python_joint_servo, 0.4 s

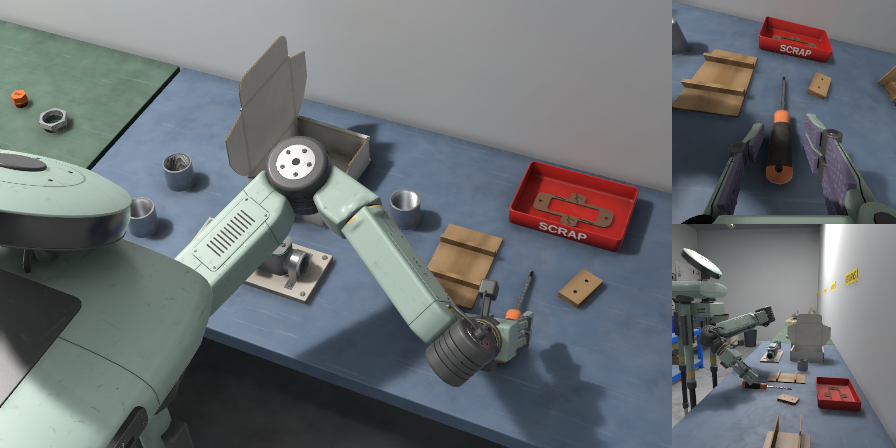R joints 13 109 95 113 118 104 -131, 572 -442 51, 77 -6 -64, 6 -98 17, 50. Torso joints 589. Base. Camera -342 -640 1249, 61 32 -72, 43 -90 -5
arm.servo_j([0.231, 1.898, 1.659, 1.968, 2.068, 1.810, -2.286])
arm.gripper.move(0.050)
torso.move(0.589)
base.move(0.000, 0.000, 0.000)

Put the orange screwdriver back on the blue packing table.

arm.servo_j([0.261, 1.971, 1.549, 1.955, 1.960, 1.894, -2.266])
arm.gripper.move(0.080)
